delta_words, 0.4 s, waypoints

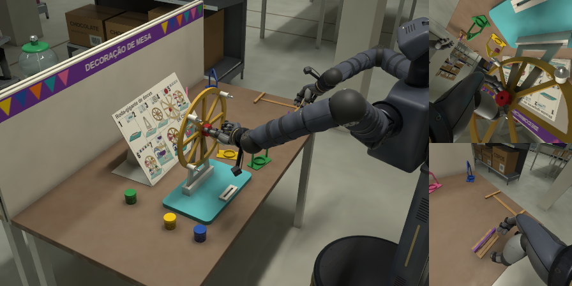R 371 931 1743, -45 89 -11, -3 10 99, 50, tips 15 14 124, 24 79 126, 6 79 125, -10 40 66, -21 39 60. L -12 791 1301, -85 -2 52, -42 -57 -71, 33, tips 15 -23 124, 24 -70 125, 6 -71 125, -10 -43 56, -22 -42 51. Base. Camera 1049, 0 54 84, 100 0 0

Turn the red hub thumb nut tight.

R right 0 open 1t499500500i500501500m500500500r500500500l500500499 L down 2 tipnear 41 ccw 1 tipleft 24 close 15t501481495i499509498m500509497r500501500l501500500
